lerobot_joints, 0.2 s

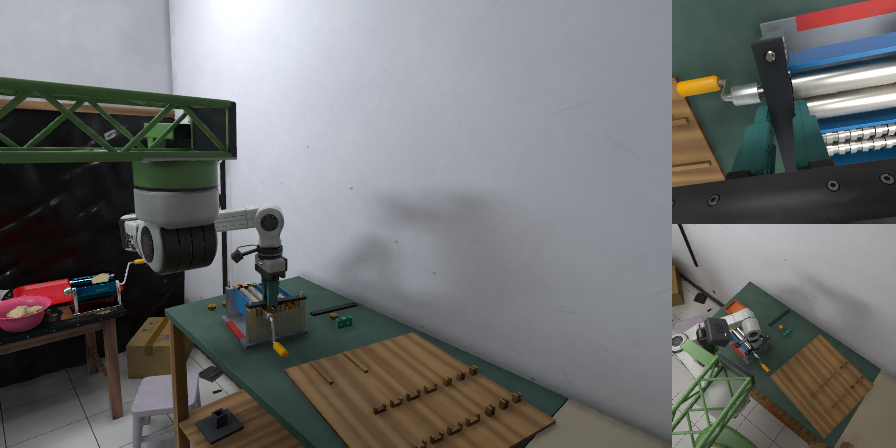R joints -85 80 87 124 -83 -97 -25, 643 138 127, 1 0 -100, 23 97 1, 21. Torso joints 354. Base. Camera -3 -701 569, 72 67 -21, 69 -73 4
{"j1.pos": -84.7, "j2.pos": 80.3, "j3.pos": 87.4, "j4.pos": 123.7, "j5.pos": -82.7, "j6.pos": -97.2, "j7.pos": -24.7, "grip.pos": 22, "t1.pos": 353.8, "forward.pos": 0.0, "left.pos": 0.0, "turn_left.pos": 0.0}

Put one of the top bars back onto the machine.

{"j1.pos": -84.4, "j2.pos": 80.3, "j3.pos": 87.5, "j4.pos": 123.1, "j5.pos": -82.8, "j6.pos": -97.3, "j7.pos": -24.1, "grip.pos": 0, "t1.pos": 353.9, "forward.pos": 0.1, "left.pos": -0.1, "turn_left.pos": 0.0}
